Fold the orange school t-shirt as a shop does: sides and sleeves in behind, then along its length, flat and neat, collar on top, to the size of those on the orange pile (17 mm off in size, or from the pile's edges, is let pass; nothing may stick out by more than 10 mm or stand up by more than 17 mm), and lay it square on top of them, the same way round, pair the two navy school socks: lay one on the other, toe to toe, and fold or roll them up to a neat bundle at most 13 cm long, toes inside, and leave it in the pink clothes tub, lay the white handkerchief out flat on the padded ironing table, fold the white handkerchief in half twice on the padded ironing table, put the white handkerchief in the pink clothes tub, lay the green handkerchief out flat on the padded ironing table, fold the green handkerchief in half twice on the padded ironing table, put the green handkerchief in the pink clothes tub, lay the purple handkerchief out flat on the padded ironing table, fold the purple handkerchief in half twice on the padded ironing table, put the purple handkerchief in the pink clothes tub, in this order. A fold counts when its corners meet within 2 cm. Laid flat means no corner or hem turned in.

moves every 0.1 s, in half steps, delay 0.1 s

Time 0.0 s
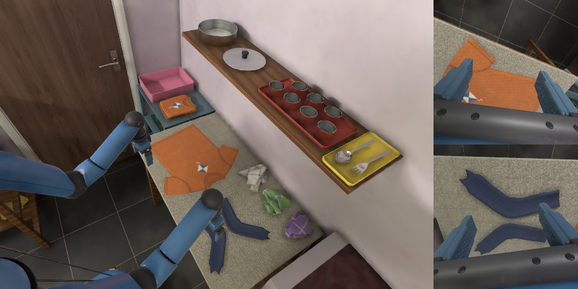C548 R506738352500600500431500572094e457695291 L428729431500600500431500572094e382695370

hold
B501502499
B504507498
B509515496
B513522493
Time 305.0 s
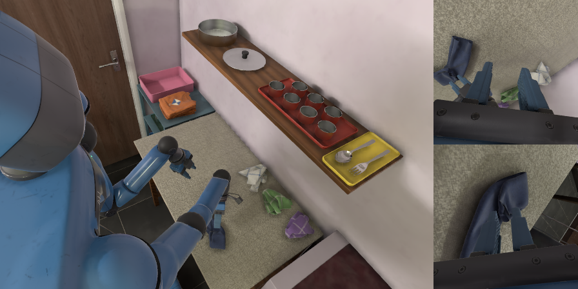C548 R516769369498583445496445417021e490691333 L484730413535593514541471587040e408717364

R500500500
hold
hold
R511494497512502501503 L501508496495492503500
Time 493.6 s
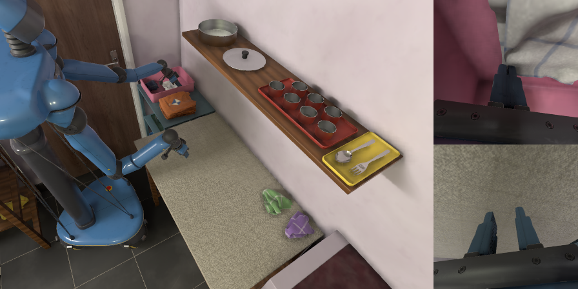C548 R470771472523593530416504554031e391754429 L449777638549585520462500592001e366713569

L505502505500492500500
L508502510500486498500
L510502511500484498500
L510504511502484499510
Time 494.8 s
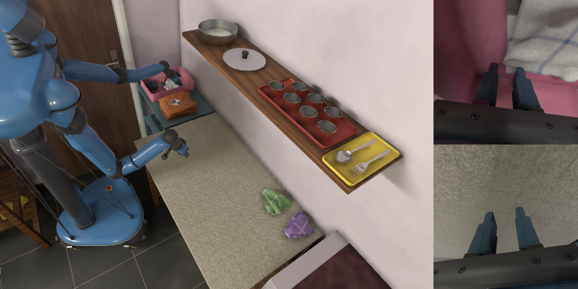C548 R470771472523593530416504554031e391754429 L451775639547584527450500587024e367714567

L484460500497498503500
L474452506494496507507
L471446509494496509500
L471446509496496509507
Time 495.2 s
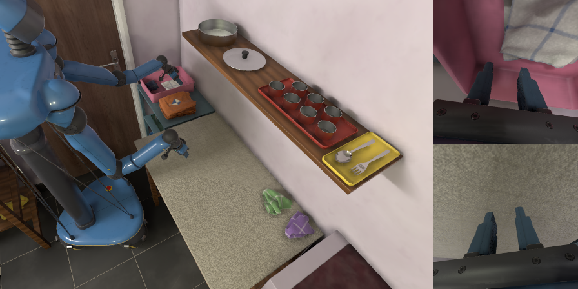C548 R470771472523593530416504554031e391754429 L447766639545586526449500586038e365717566

L471446509496496509500
L473450508494496509500
L484468504
hold
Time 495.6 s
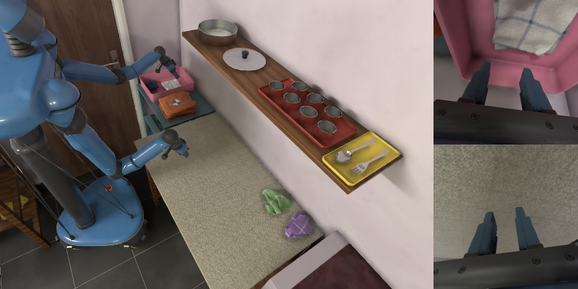C548 R470771472523593530416504554031e391754429 L441755641538589524446500584045e365715569

L500500500500500502500
hold
hold
L500498494497486497500
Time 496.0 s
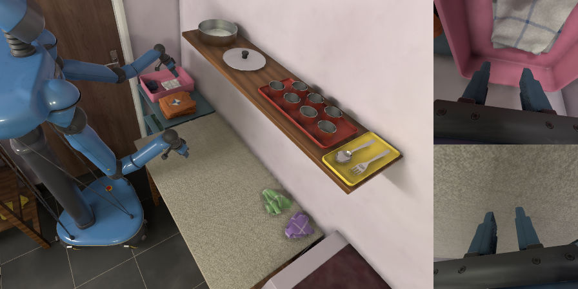C548 R470771472523593530416504554031e390754429 L440753641537590523446500584045e365714569

L499496487491474496500
L500496485486470497500
L499496487487470495500
L499496487489470495500
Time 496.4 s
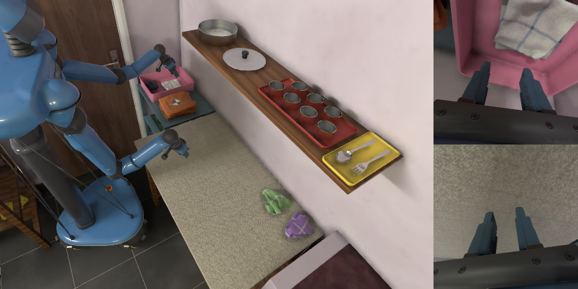C548 R470771472523593530416504554031e390754429 L440753639535591523433507574045e365715568

L500496485488470497500
L500494485489472495500
L499496487487472495503
L499498487487470495500
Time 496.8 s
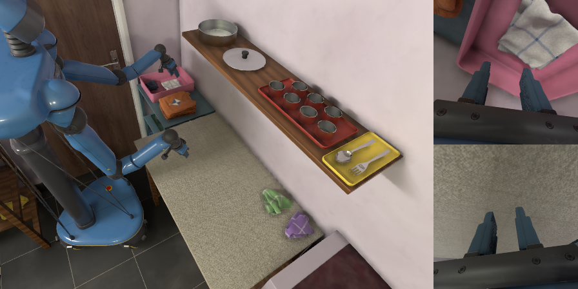C548 R470771472523593530416504554031e390754429 L440752636533591523417516554045e366716567

L501494486489470495500
L500496485488470497500
L499496487486470497500
L499494487487472495500
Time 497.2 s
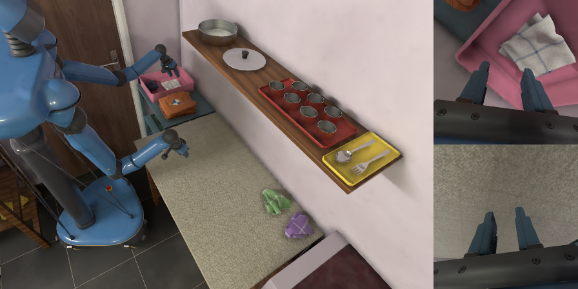C548 R470771472523593530416504554031e390754429 L440751633531592522409523534048e366717566

L500494485489472495500
L500496485489470495500
L500496485489470495500
L500496485487470495500
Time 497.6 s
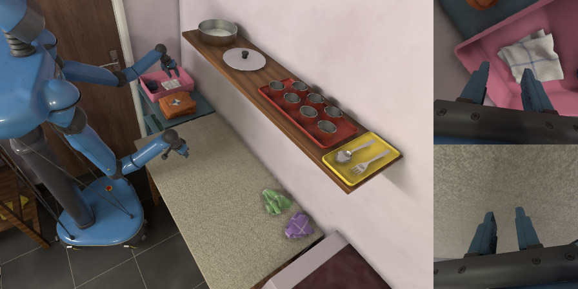C548 R470771472523593530416504554031e390754429 L440750630530593520405528510048e367717565

L499496487489474495500
L500498494492484498500
hold
hold
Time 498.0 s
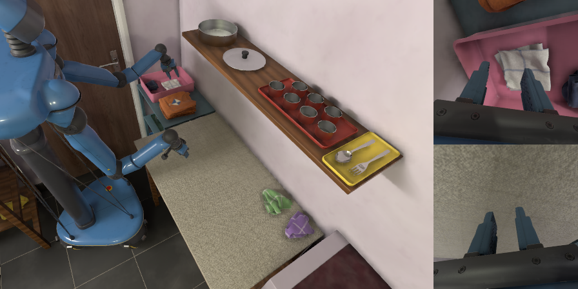C548 R470771472523593530416504554031e391754429 L440750628529594518406531490048e367717564

hold
hold
hold
R504488516 L501492486506512501500
R511478532502502500500 L503488472509524504497
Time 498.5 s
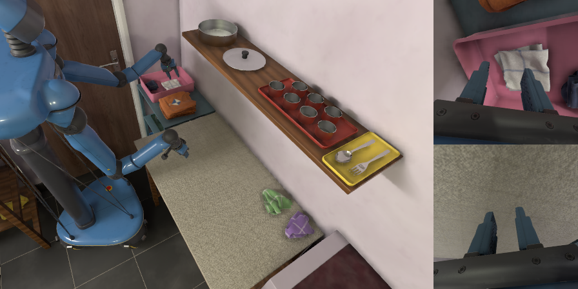C548 R470770472523593530416504554031e390754429 L440749627529594518405531491048e367717564

R513474538 L504488468511528505500
R513474536502502500500 L503486470509528504500
R513472536 L503486470509528504500
R512472536502502499500 L503488470509528504500
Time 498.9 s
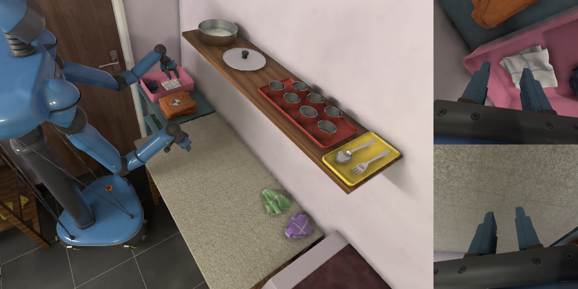C548 R473765480523592530417503555031e396752433 L441746620530593520405528514045e367721560

R511474538 L503488470511528505500
R513474538502502500500 L504486468511528505496
R513472536502502500500 L504486468509526504500
R513474536502502500500 L503486470509526504500
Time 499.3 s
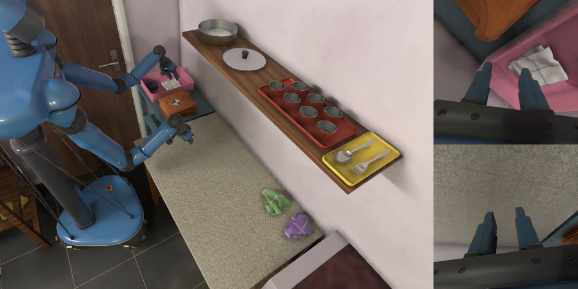C548 R476759489524592531418502557031e402749438 L442744613531593521409522536041e367724557

R512474536502502499500 L505488470509528504500
R512474536502502499500 L504488468509528504497
R512476536 L507492463510530502500
R510480535502502500500 L511498455508532502500
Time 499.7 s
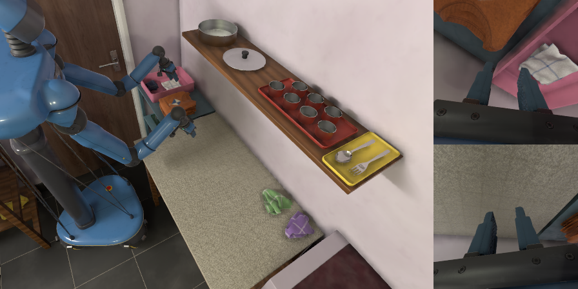C548 R479753498525591532419502558031e409745445 L443741605534592521421516559038e367727552

R510480535 L512500453506532501500
R512480536 L512500453508532502497
R510480535 L512498453508532502500
R510480535502502500500 L512500453506532501500
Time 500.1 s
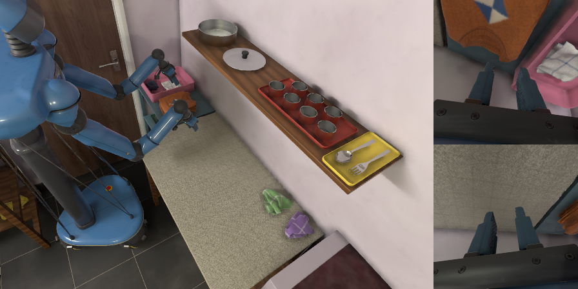C548 R481749505525591532419501559031e412742449 L446741596537591518436511576035e367729549

R510480535 L512500453508532500500
R510482535502502499500 L512500453508532502496
R512480536 L512500452506532501500
R512480536500502500500 L510500453506532501500
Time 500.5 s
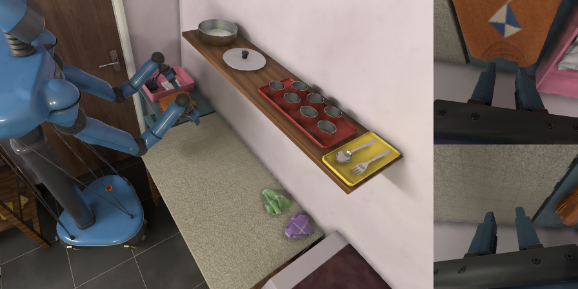C548 R484745513525591533420500560031e415738454 L448741586540591513456506590031e367731545

R510480535 L510498453508532502500
R508482533502502500500 L511498455508530502500
R505488520 L507500473504518501500
hold
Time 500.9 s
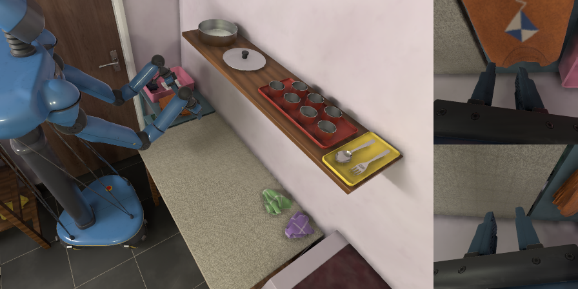C548 R486741521525591533421500561031e419733460 L451741576541591509478500598031e368732541

R500498500
hold
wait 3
L498498501
hold
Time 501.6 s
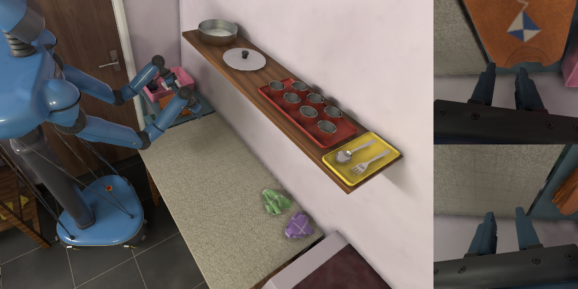C548 R486741521525591533421500561031e419732460 L451741576541591509479500598031e368732540

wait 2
B500499500
B500495500
B500489500
B500483500
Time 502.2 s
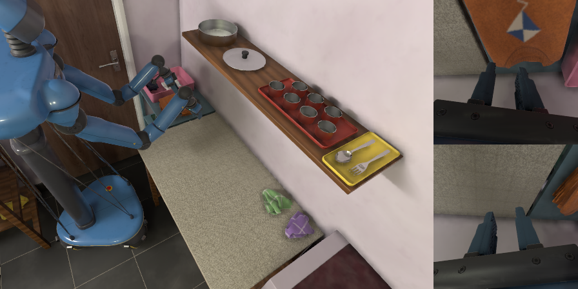C548 R486741520525591533421500561031e419732459 L451741575541591509479500598031e368732540

L503498495 B500477500
B501471500
B501466500
B500461500
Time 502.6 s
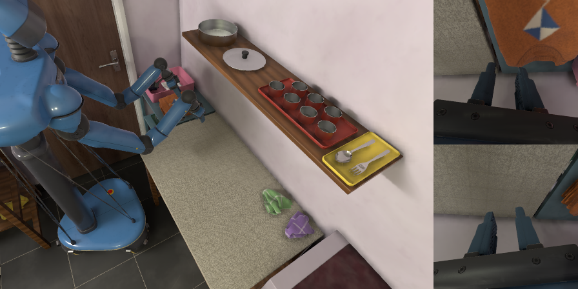C548 R492741512526591533421500561031e425732451 L456741567541591509479500598031e373732532

B500456501
B501452501
B501448500
B501444500
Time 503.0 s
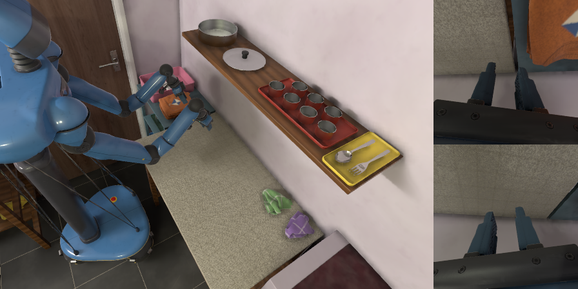C548 R502741496525591533421500561031e435732435 L467741551541591509478500598031e384732516

B501441500
B501438500
B501436500
B501434501
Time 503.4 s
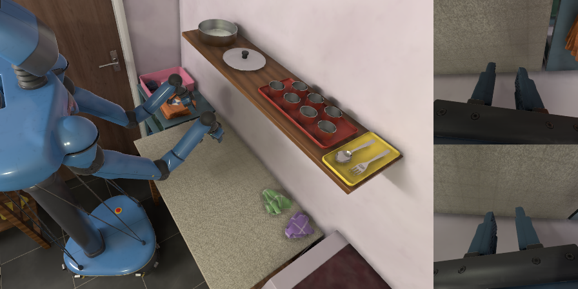C548 R519741471525591533421500561031e454732407 L483741526541591509478500598031e402732488

B501433501
B501432500
B501432500
B501432501
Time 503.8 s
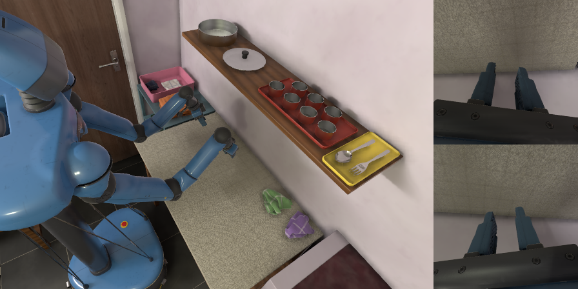C548 R533741449525591533421500561031e466732388 L498741504541591509478500598031e415732469

B501433500
B501434500
B501436500
B501438500
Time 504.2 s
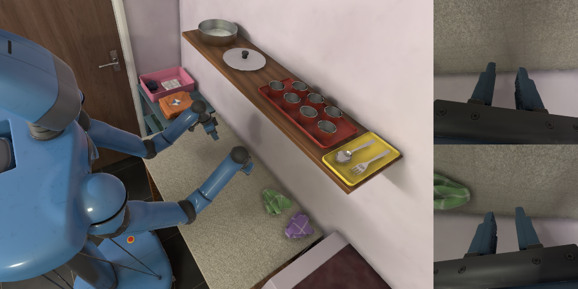C548 R552741421525591534421500561031e487732357 L516741476541591509478500598031e435732438

B501441501
B500445501
B500449500
B501452500
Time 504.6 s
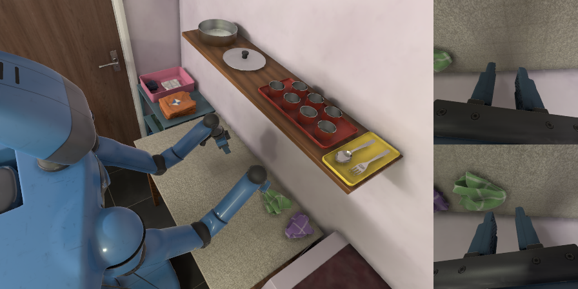C548 R566741399525591534420499561031e501732336 L531741454541591509478500598031e449732417

B501456500
B500461500
B500467500
B501472500
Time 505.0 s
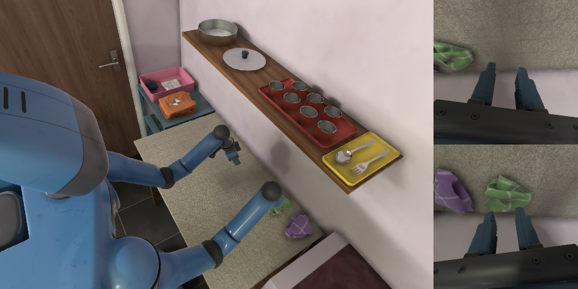C548 R576741385525591534420499561031e509732325 L540741440541591509478500598031e457732405

B501478500
B500483500
B500489500
B500495500
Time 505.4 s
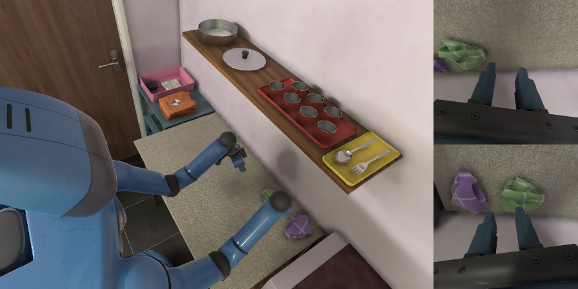C548 R581741377525591534420499561031e515732316 L546741432541591509478500598031e463732396

hold
hold
hold
hold
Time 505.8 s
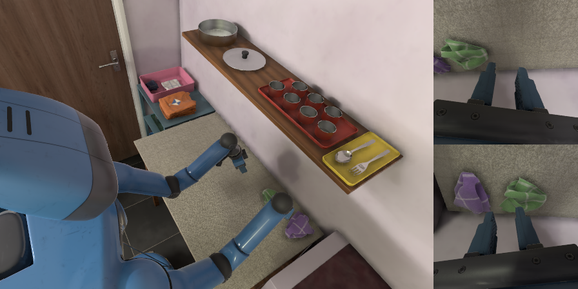C548 R582741376525591534420500561031e515732315 L546741431541591509478500598031e463732395

hold
R500502498 L500502498
R500512500e500512500 L500512500e500512500
R498528501e500530500 L498528501e500530500
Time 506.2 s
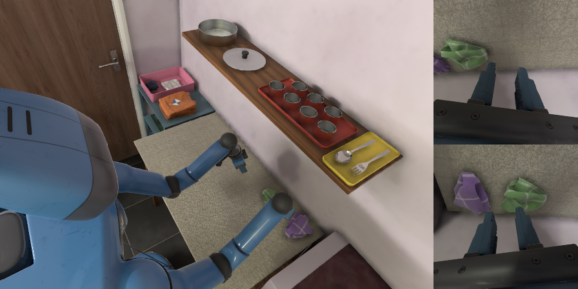C548 R582741376525591534420500561031e515732315 L546741430541591509478500598031e463732395

R498542500e500542500 L500542502e500542500
R500548500e499544498 L500548500e498544500
R502548500e499542498 L500548498e497544497
R500542500e498540500 L500542498e498542500
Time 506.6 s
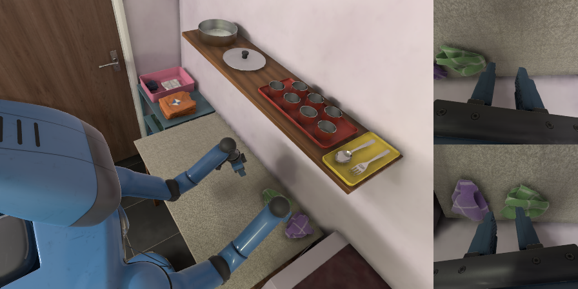C548 R582750376525591533420500561031e515741315 L546750431541591509478500598031e463741395

R498534500e502538500 L498534500e502538500
R498520500e503530503 L498520500e505530503
hold
hold
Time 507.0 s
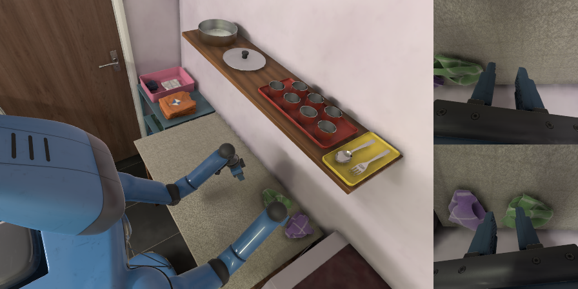C548 R582758376525591533420500561031e515749315 L546758431541591509478500598031e463749395

L500498500
hold
hold
R529514524503498497503
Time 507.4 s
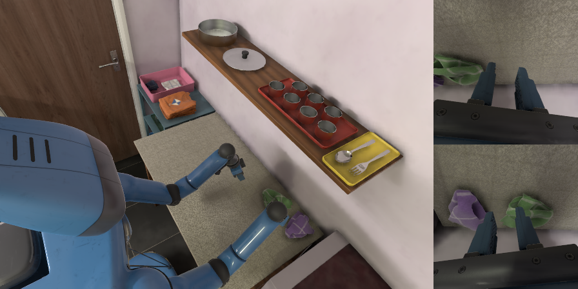C548 R582757376525591534420500561031e515749315 L546757431541591509478500598031e463749395

R556526549507496496506
R564528557507494496500
R563528559508494494509
R561526559508496494500
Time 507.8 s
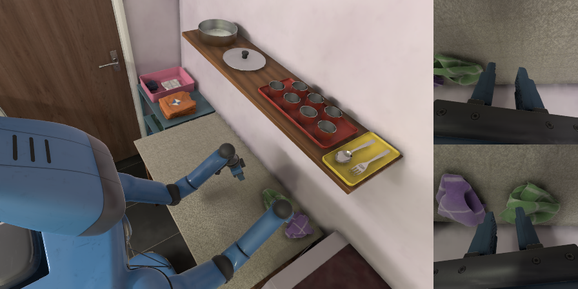C548 R591762385526589537419499558031e519744318 L546757431541591509478500598031e463749395

R562526557508496494500
R560524555508494492503
R557524552508494494500
R537516534507498496500
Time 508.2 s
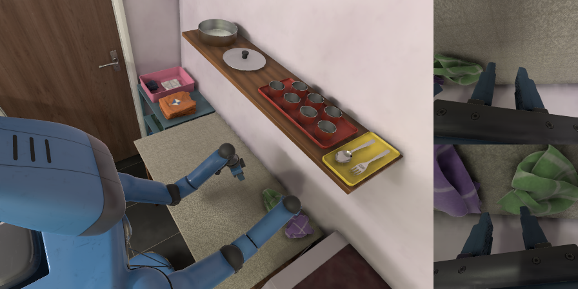C548 R605768397528586543416500555042e527732323 L546757431541591509478500598031e463749395

R514504512
hold
hold
hold
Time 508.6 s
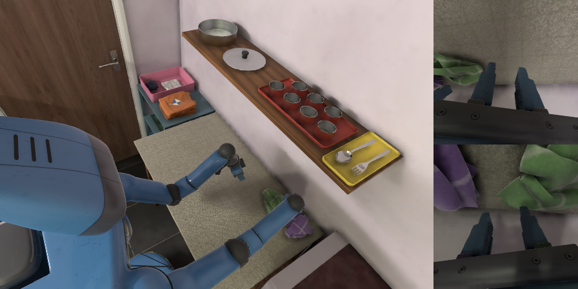C548 R610770402530584546416500554043e530726325 L546758431541591509478500598031e463749395

hold
R500500502
hold
R500498502
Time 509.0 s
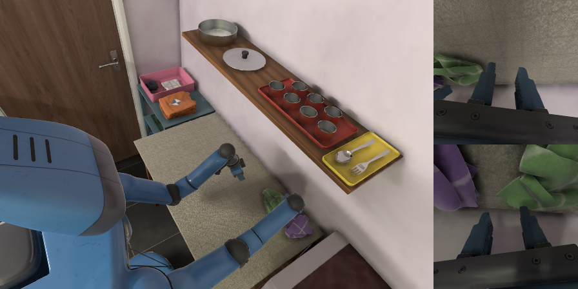C548 R610770402530584546416500554043e530726326 L546758431541591509478500598031e463749395

hold
hold
hold
R500514502500500500497
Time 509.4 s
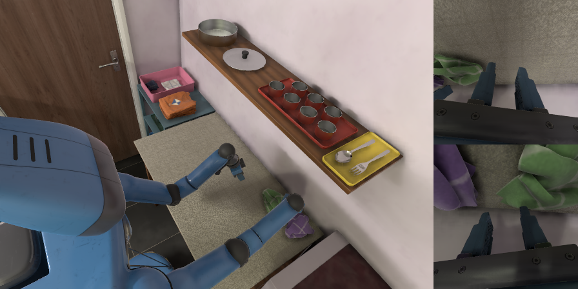C548 R610770402530584546416500554043e530726326 L546758431541591509478500598031e463749395

R501530502
R503536503
R503534503
R501524502
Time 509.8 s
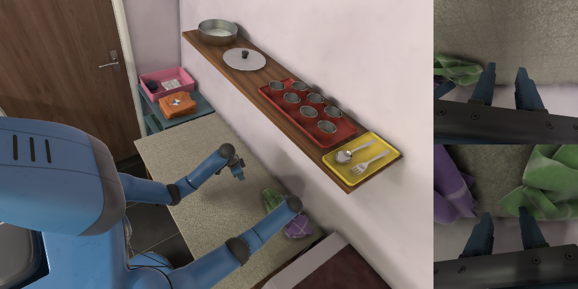C548 R611777403530584546416500554040e530725326 L546757431541591509478500598031e463749395

R500516502
R500512500
R500512500500500500493
R498506500
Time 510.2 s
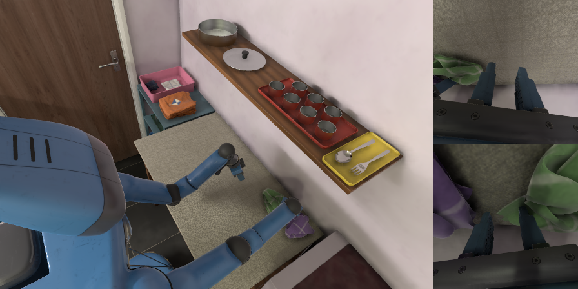C548 R611781403530584546416500554040e531723327 L546757431541591509478500598031e463749395

R496504501498500500488
R495504503
R493504504500500502483
R493504502
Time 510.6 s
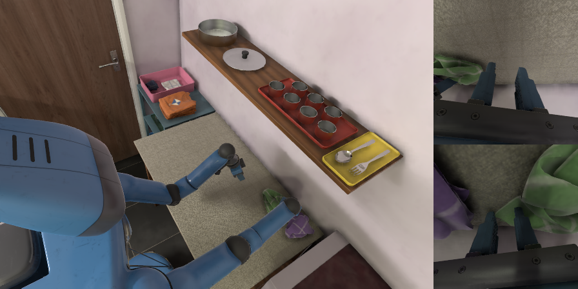C548 R610781404530584546416500554022e531723327 L546757431541591509478500598031e463749395

R496504501500500500495
R495504503
R495504503498500500495
R493504502
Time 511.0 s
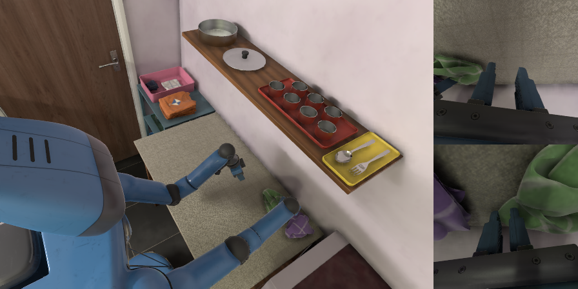C548 R609781405530584546416500554011e530724327 L546757431541591509478500598031e463749395

R493504502500500500497
R493504502
R493504502500500500495
R493504504
